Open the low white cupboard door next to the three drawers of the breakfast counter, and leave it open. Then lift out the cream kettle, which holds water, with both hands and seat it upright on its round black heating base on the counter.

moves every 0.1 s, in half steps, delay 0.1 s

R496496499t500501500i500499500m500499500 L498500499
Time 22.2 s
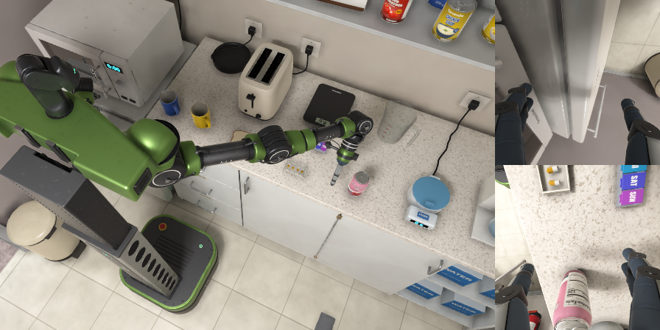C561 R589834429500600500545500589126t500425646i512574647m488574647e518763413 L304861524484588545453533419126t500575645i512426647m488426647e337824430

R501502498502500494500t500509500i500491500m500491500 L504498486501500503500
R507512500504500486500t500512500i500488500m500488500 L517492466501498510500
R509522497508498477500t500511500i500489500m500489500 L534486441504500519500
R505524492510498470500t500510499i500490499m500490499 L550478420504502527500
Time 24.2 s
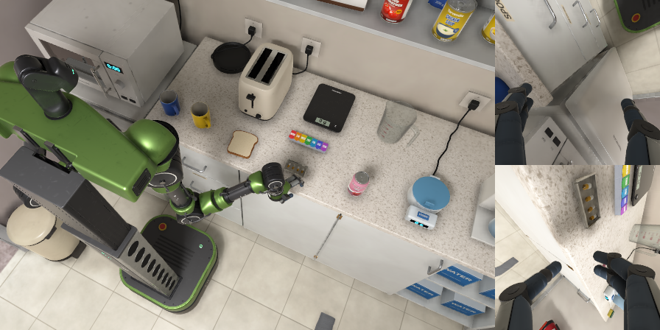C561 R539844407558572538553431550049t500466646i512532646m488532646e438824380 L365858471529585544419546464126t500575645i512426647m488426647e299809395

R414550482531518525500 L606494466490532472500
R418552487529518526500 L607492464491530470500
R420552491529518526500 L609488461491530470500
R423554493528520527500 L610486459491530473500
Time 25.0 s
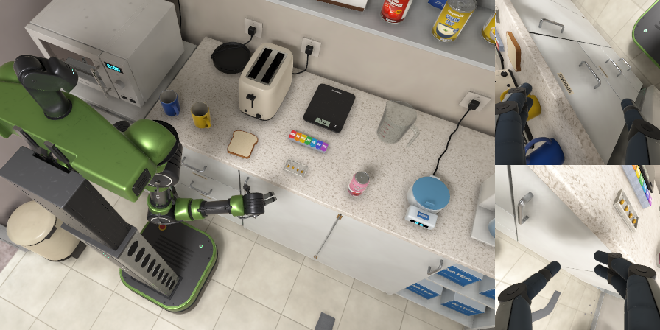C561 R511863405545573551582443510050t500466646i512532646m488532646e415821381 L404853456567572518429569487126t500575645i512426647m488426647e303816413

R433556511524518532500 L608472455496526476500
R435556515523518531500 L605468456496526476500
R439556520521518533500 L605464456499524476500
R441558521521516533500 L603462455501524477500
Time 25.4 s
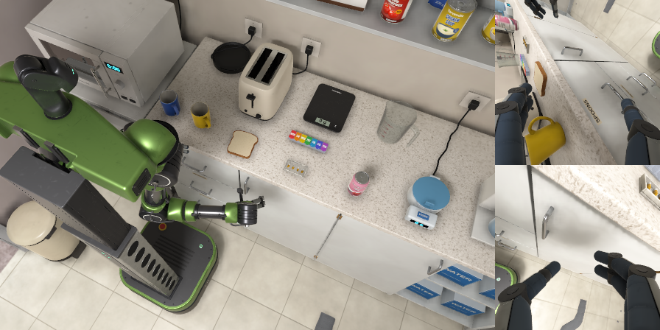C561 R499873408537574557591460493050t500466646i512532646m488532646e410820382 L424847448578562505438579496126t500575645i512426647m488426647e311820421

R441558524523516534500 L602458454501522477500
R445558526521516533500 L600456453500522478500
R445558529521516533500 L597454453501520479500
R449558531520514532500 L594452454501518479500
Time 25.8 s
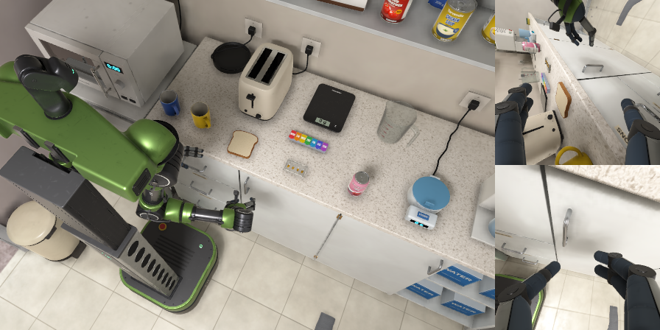C561 R489884413527572563596481480050t500466646i512532646m488532646e408819383 L442839440586551495449586504126t500575645i512426647m488426647e323823426

R454550527518512528500 L581456460503516481500
R464540522514510523500 L565462466501512484500
R475524513509508515500 L541474477502508489500
R487512506 L520484487
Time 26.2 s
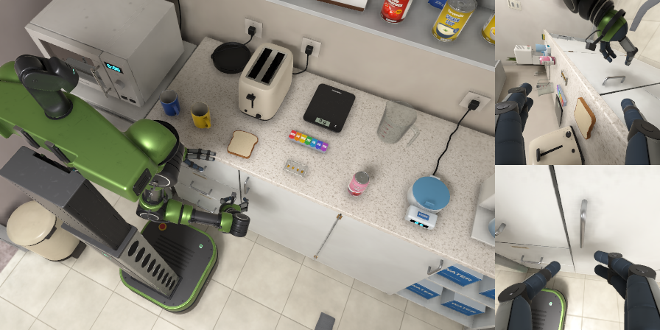C561 R482892417521570568596498472050t500466646i512532646m488532646e408819383 L455832434590542489459591509126t500575645i512426647m488426647e332824429

hold
hold
hold
hold
hold
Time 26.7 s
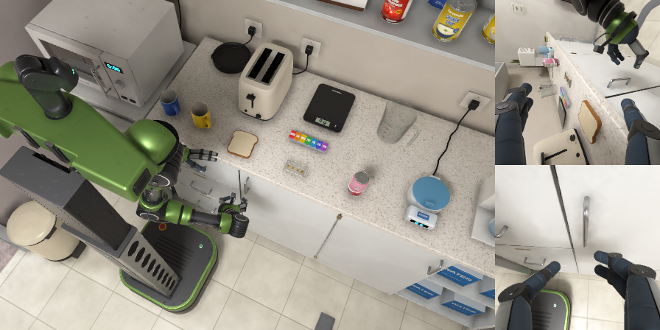C561 R482892417521570569596499471050t500466646i512532646m488532646e408819383 L456832433590542488459591510126t500575645i512426647m488426647e333824429

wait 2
R510510521502502501500t500505500i500496501m500496501
R522522543502504501500
R533530560503506499500t500505500i500495500m500495500
R537534564503508499500t500505500i500494500m500494500 L498500499
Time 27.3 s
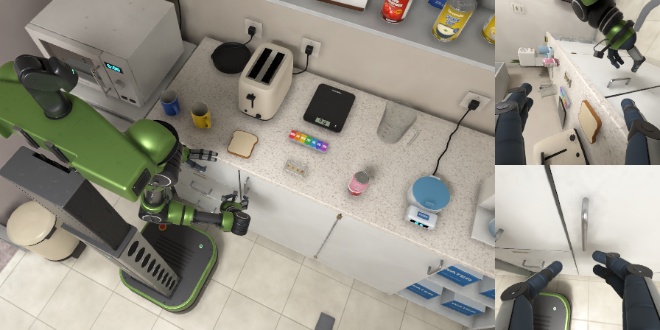C561 R485895423522569569595500470042t500470646i512529647m488529647e412820380 L456832433590542488459591510126t500575645i512426647m488426647e333824429

R535532561503508499500t500503499i500497499m500497499
R529528555503506499500t500511497i500492498m500492498
R522520540501504498500t500503499i500497499m500497499
R515514529501504498500t500509498i500493499m500493499
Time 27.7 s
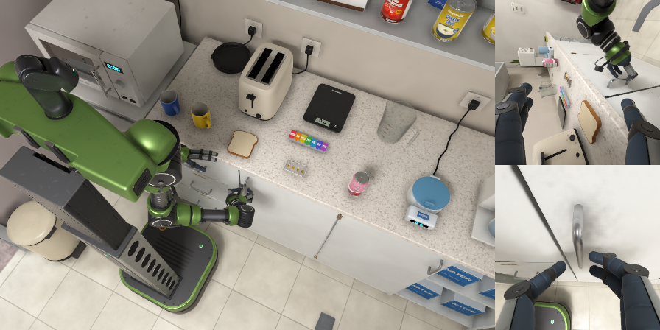C561 R491901433525568569594500466027t500478644i512522645m488522645e418822377 L456832433590542488459591510126t500575645i512426647m488426647e333824429

R507506514t500497502i500502501m500502501
Ri500502501m500502501
hold
hold
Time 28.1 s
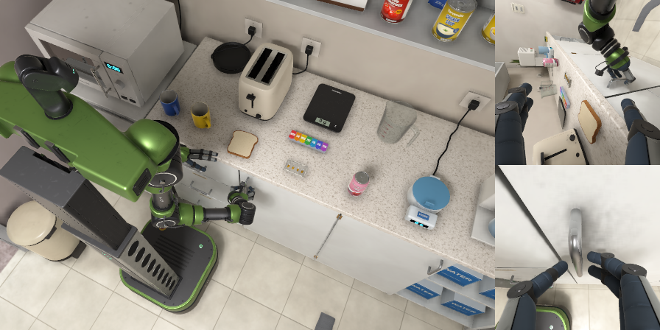C561 R492902435526568569594500465031t500475646i512523646m488523646e420822377 L456832433590542488459591510126t500575645i512426647m488426647e333824429

Rt500499500
hold
hold
hold
R497498498
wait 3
R502500504t500505500i500496500m500496500
R503500507
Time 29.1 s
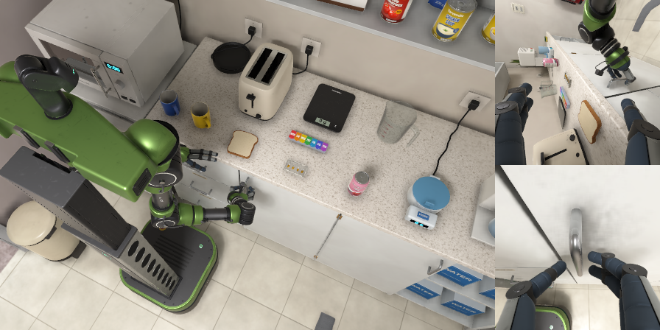C561 R492901435526568569594500465031t500475646i512523646m488523646e420822377 L456832433590542488459591510126t500575645i512426647m488426647e333824429

R503498507t500505500i500496500m500496500
Rt500505500i500496500m500496500
Rt500505500i500496500m500496500
Rt500505500i500496500m500496500
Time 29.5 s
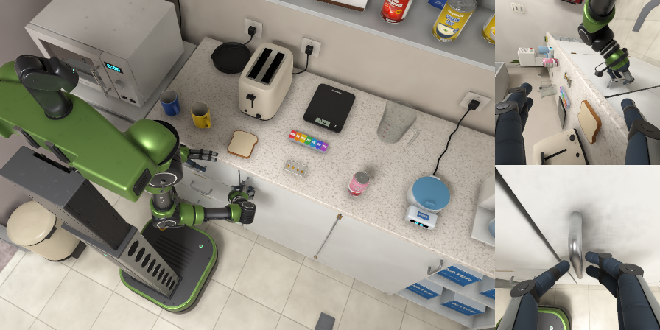C561 R492901436526568569594500465022t500481646i512519646m488519646e420822377 L456832433590542488459591510126t500575645i512426647m488426647e333824429

Rt500505500i500496500m500496500
Rt500505500i500496500m500496500
Rt500505500i500496500m500496500
Rt500506500i500495500m500495500
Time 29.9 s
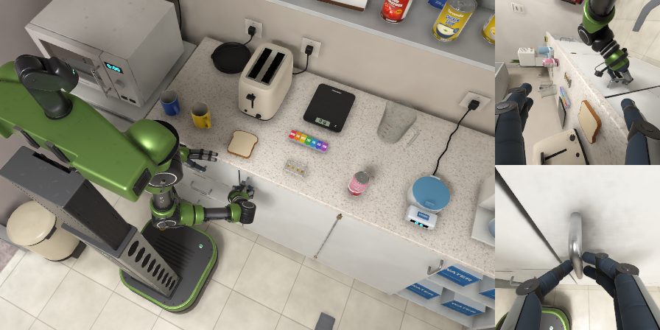C561 R492901436526568569594500465010t500487646i512514646m488514646e420822377 L456832433590542488459591510126t500575645i512426647m488426647e333824429

R497500493t500506500i500495500m500500501
R494500487499500502500t500501500i500495500m500501500
R487500475497502501500i500495500
R483498463496504502500i500495500m500500499
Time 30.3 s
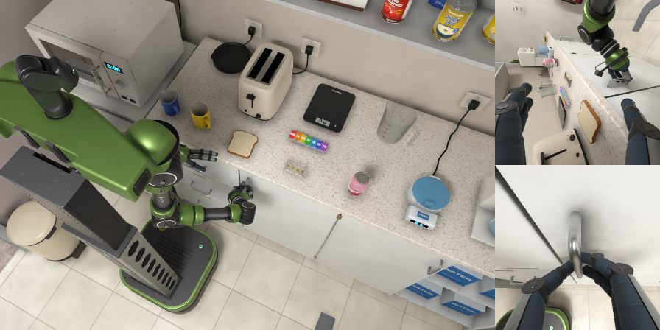C561 R492901436526568569594500465005t500490647i512509647m488514647e420822377 L456832433590542488459591510126t500575645i512426647m488426647e333824429

R480498446493506503500t500509496i500497498m500495498
R474500433492506505500t500518492i500487493m500488496
R472498425491510503500t500523487i500481490m500482493
R476498423488514504500t500519488i500485492m500484493
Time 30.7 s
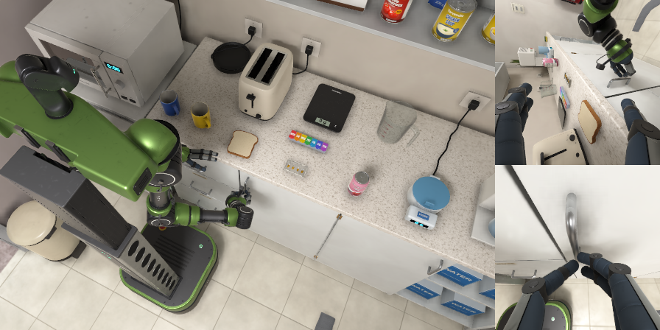C561 R489902426527571565592500462000t500498643i512505645m488508645e413821379 L456832433590542488459591510126t500575645i512426647m488426647e333824429

R479498422487516506500t500516490
R482498421487518506500
R485500424487518506500
R487500427487518506500t500514492
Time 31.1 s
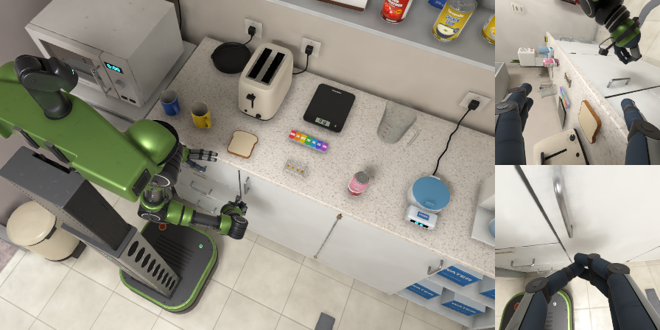C561 R485901412530577557588500453000t500501641i512504644m488505644e408819385 L456832433590542488459591510126t500575645i512426647m488426647e333824429

R491500432487516506500t500509496i500491496m500493497
R493498441487514506500t500503499i500496498m500498499
R496498452490510505500t500497501i500501500m500503501
R496498466491506503500t500495502i500502501m500504502
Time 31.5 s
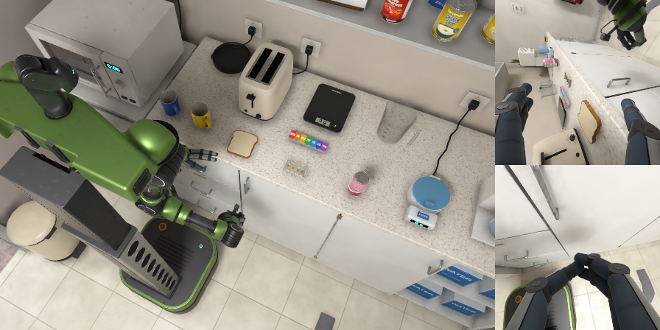C561 R484901400533582548583499445000t500500642i512505645m488506644e408819391 L456832433590542488459591510126t500575645i512426647m488426647e333824429

R499500480494504501500i500502501
Rm500502501
hold
Rt500507496i500494497m500494497
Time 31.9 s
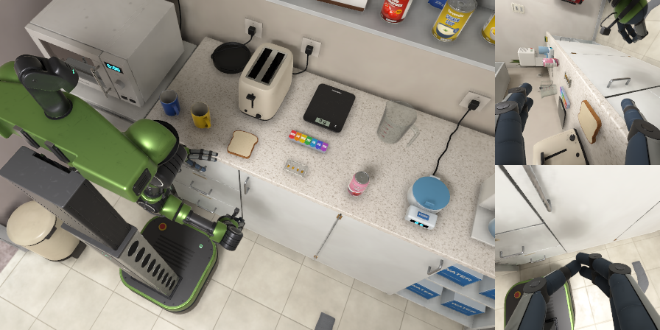C561 R484901397533583544582498443000t500496644i512507646m488509646e408819392 L456832433590542488459591510126t500575645i512426647m488426647e333824429

Rt500516491i500487494m500487494
R499498502503500499500t500518489i500485493m500485493
R497498515508498495500t500507495i500494496m500494497
R498498532518494490500t500488502i500509501m500509501
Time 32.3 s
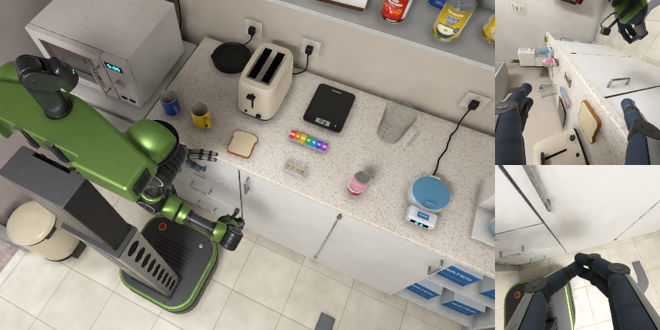C561 R484901397533583545582498443000t500501641i512504645m488505644e408819392 L456832433590542488459591510126t500575645i512426647m488426647e333824429

R501498558526490486500t500480503i500520502m500517502
R505498577533490483500t500476504i500518503m500518503
R511498590535488480500t500482503i500514502m500513502
R512500596536488481500
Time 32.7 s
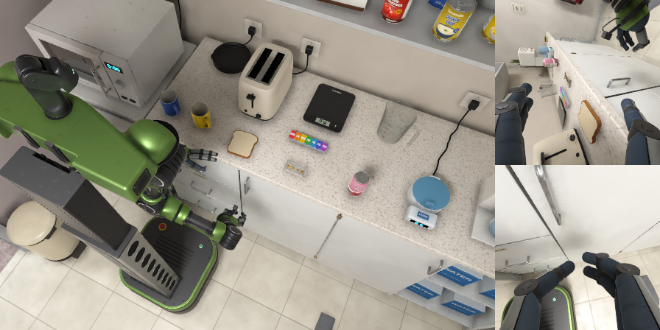C561 R485901408537572559585500447023t500480644i512521647m488520646e408819389 L456832433590542488459591510126t500575645i512426647m488426647e333824429

R517500595536488481500i500503500
R519502591538488482500t500499500i500501500m500501500
R523502582536490481500t500501500i500499500
R523502572533490483500t500501500
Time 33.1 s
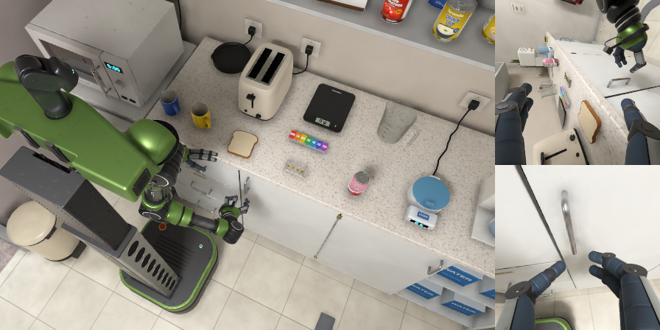C561 R488901425539552576589501454033t500474645i512525647m488524647e414821382 L456832433590542488459591510126t500575645i512426647m488426647e333824429

R522500557526492486500
R518500545518494490500
R514500533512496493500
R509500523
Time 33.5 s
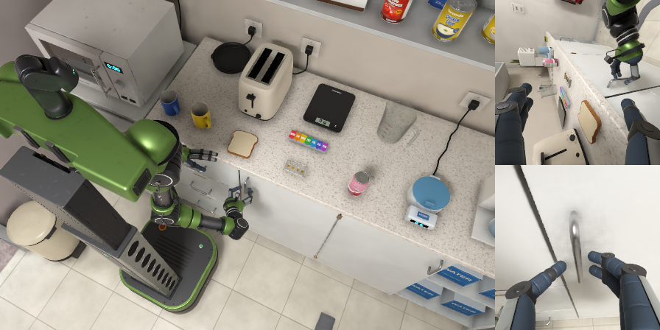C561 R492901435539538584590500457032t500475645i512524647m488524647e421822380 L456832433590542488459591510126t500575645i512426647m488426647e333824429

R504498512
R502498504
R500498500
hold
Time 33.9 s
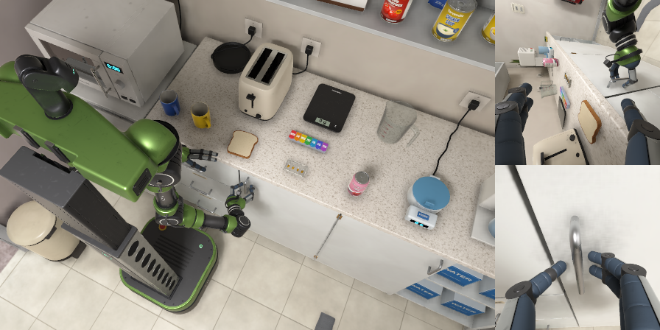C561 R493901438539535585591500458032t500475645i512524647m488524647e424823379 L456832433590542488459591510126t500575645i512426647m488426647e333824429

hold
Rt500505500i500494500m500494500
hold
Rt500505500i500494500
Rt500505500i500494500m500494500
Rt500505500i500494500m500494500
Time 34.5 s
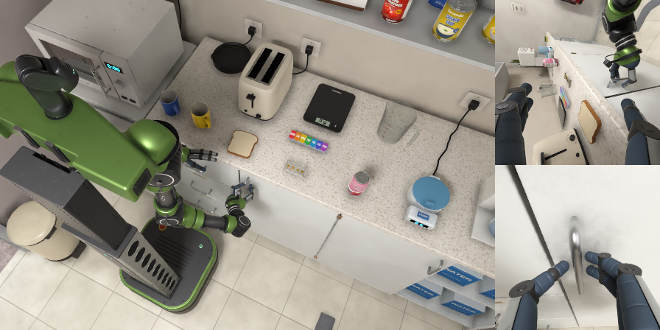C561 R493901438539536585591500458021t500480645i512518647m488519647e424823379 L456832433590542488459591510126t500575645i512426647m488426647e333824429

Rt500505500i500494500m500494500
Rt500505500i500494499m500494499
Rt500505500i500494499m500494499
Rt500505500i500494500m500495500
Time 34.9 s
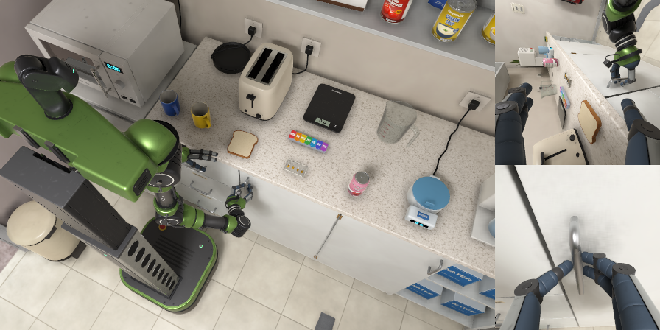C561 R493901438539536585591500458008t500486645i512511647m488512647e424823379 L456832433590542488459591510126t500575645i512426647m488426647e333824429

Rt500505500i500495500m500496500
Rt500505500i500496500m500496500
Rt500505500i500497500m500495500
Rt500503499i500497499m500497499
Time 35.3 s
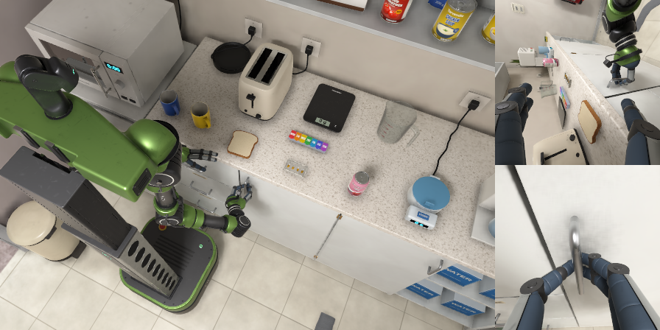C561 R493901438539536585591500458000t500492645i512505647m488507647e424823379 L456832433590542488459591510126t500575645i512426647m488426647e333824429

Rt500509495i500491496m500492496
Rt500516490i500485492m500486493
Rt500517490i500485492m500485493
Ri500486493m500486493
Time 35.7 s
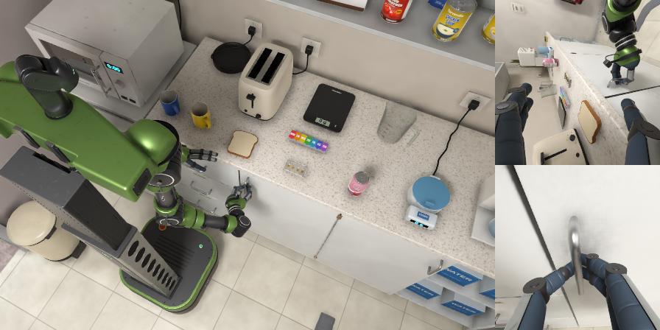C561 R493901438539535585591500458000t500496643i512502645m488504646e424823379 L456832433590542488459591510126t500575645i512426647m488426647e333824429

Rt500518489i500485492m500485492
hold
hold
Rt500517490
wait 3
R494498494
R493498488499502502500
R490498482496502502500
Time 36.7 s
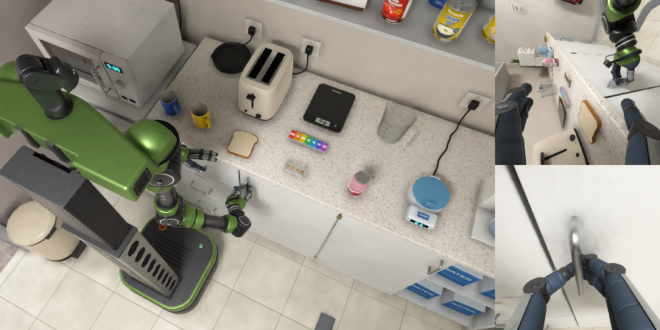C561 R493901438539536585591500458000t500497643i512500645m488503645e424823379 L456832433590542488459591510126t500575645i512426647m488426647e333824429

R487498475
R485498471496502502500
R485498471495502504500
R487498475495502504500
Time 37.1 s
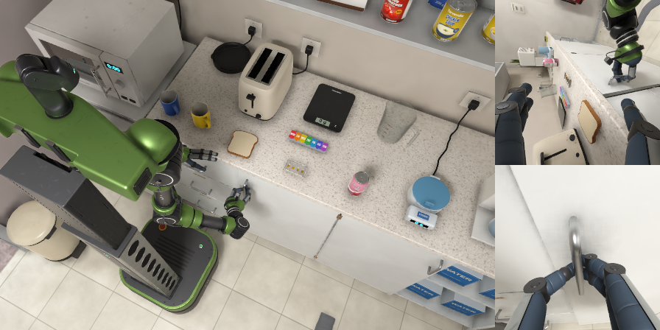C561 R492901434540538583590500457000t500498642i512501645m488504645e421822380 L456832433590542488459591510126t500575645i512426647m488426647e333824429

R490498479495502504500
R489498481496502502500
R489498481494504501500
R489498483
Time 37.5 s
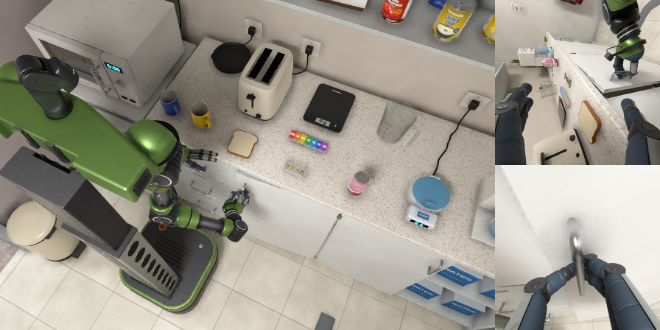C561 R490901430540541582590500456000t500499642i512501645m488503645e418822381 L456832433590542488459591510126t500575645i512426647m488426647e333824429

R493498488496502502500
hold
hold
hold
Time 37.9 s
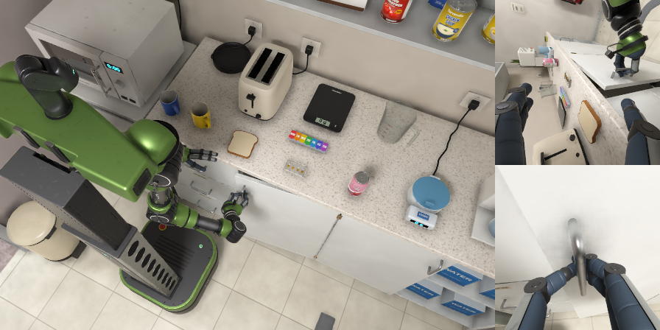C561 R490901429540543581589500455000t500499642i512501645m488503645e417822382 L456832433590542488459591510126t500575645i512426647m488426647e333824429

R495498490497502501500
R491498477493504503500
R486498462490506505500t500510494i500490495m500490495
R483496453486506507500t500504498i500495498m500495498
R481496445482508510500t500498501i500501500m500499500
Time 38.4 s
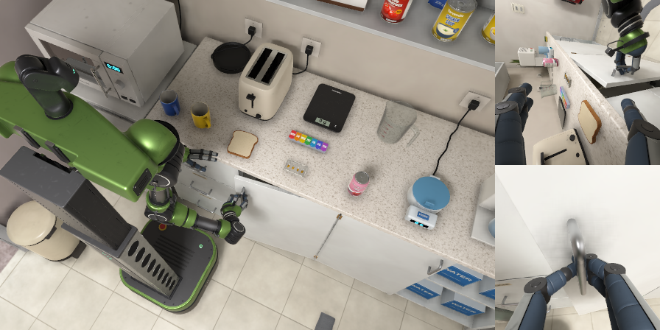C561 R489901425541546578589500454000t500499642i512501645m488503645e415821383 L456832433590542488459591510126t500575645i512426647m488426647e333824429

R480496439478508512500t500495501i500503501m500501500
R482496436476510515500t500496501
R486496434472508518500
R488496435469506518500m500495498
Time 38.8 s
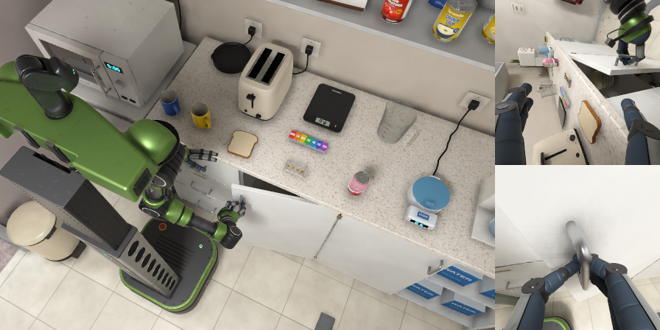C561 R486901413541560569586500449000t500494643i512502645m488510648e410820389 L456832433590542488459591510126t500575645i512426647m488426647e333824429

R490496434465502518500
R490496439466498516500
R493496445467496514500
R493498455474496511500
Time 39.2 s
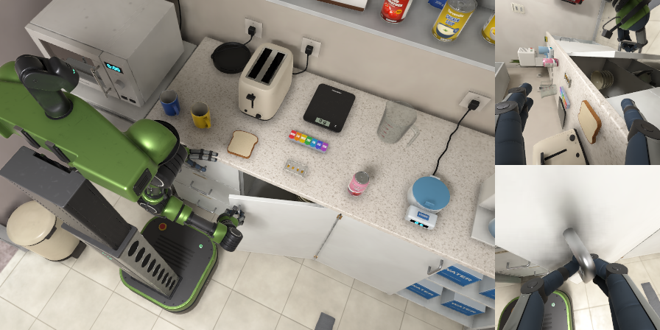C561 R485901402534575556586499449000t500494643i512502644m488514650e409819391 L456832433590542488459591510126t500575645i512426647m488426647e333824429

R492498464480498509500i500502502
R493498474
R492498483493500503500
Rm500489495
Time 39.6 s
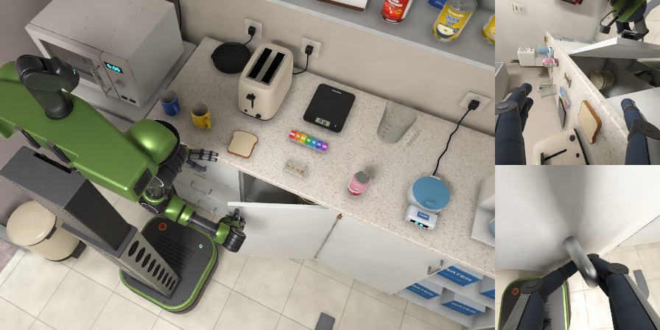C561 R485901396530582549587498451000t500494643i512502644m488515651e410820391 L456832433590542488459591510126t500575645i512426647m488426647e333824429

hold
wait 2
Rt500494501i500507503m500494496
Rt500486502i500516504m500503497
Rt500482501i500521503m500507496
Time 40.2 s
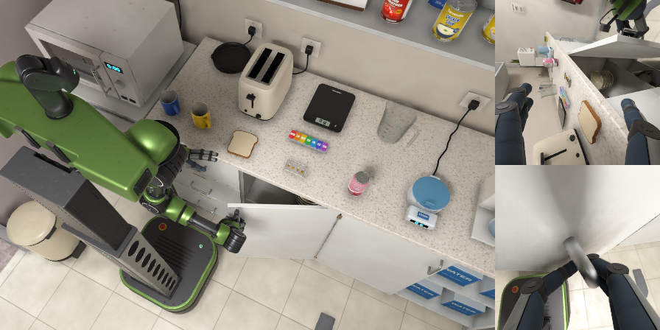C561 R484901395530582549587498451002t500491644i512504644m488516651e411820391 L456832433590542488459591510126t500575645i512426647m488426647e333824429

Rt500485501i500520503m500506496
Rt500484502i500511500m500505496
Rt500488502i500504500m500503497
Rt500492502
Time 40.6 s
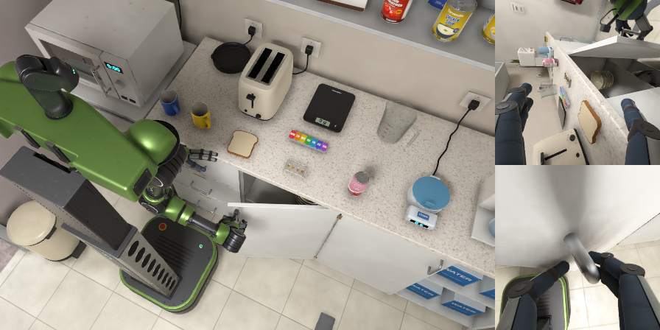C561 R484901395529583548587498451032t500475645i512524647m488525646e410819391 L456832433590542488459591510126t500575645i512426647m488426647e333824429

Rt500501500i500497499m500498500
Rt500512497i500492498m500492499
Rt500519494i500487496m500487498
Rt500520493i500486495m500485496
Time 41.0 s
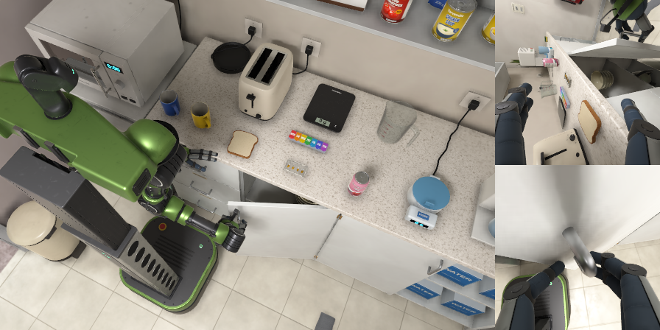C561 R484901395530583548587497451031t500475645i512522646m488524646e410819391 L456832433590542488459591510126t500575645i512426647m488426647e333824429

Rt500494502i500505501m500502501
Rt500488505i500510503m500504502
Rm500506502
R498498499m500503501
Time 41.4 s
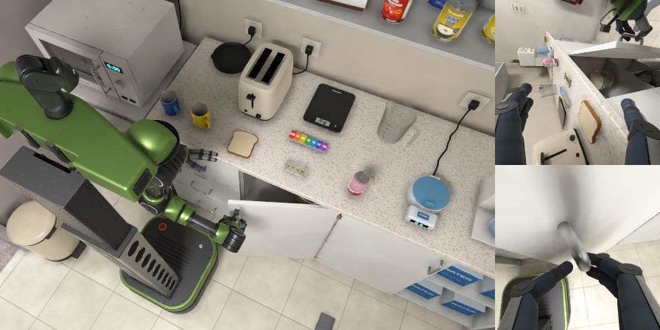C561 R484901395530583548587497451025t500479645i512520646m488522646e410819391 L456832433590542488459591510126t500575645i512426647m488426647e333824429

hold
hold
R498498496
R487488480
R475476462497500498500
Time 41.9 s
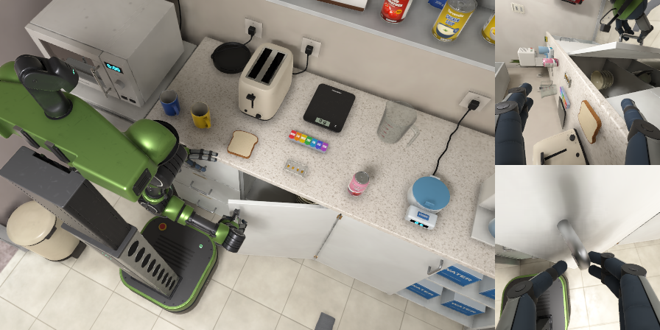C561 R483900394530583548587497451030t500476646i512523646m488523647e410819392 L456832433590542488459591510126t500575645i512426647m488426647e333824429

R470462454486500496500
R472448458473500494500
R477428469463498490500
R485412479462496489500
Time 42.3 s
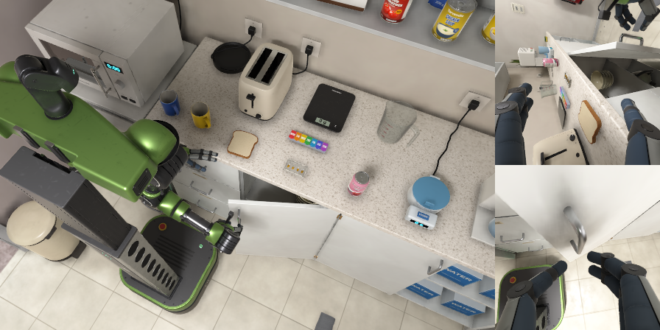C561 R479892387532587537587488452030t500476646i512523646m488523647e404816398 L456832433590542488459591510126t500575645i512426647m488426647e333824429

R504400493469494485500
R524398506480494480500
R540398516488494478500
R548400522494496477500
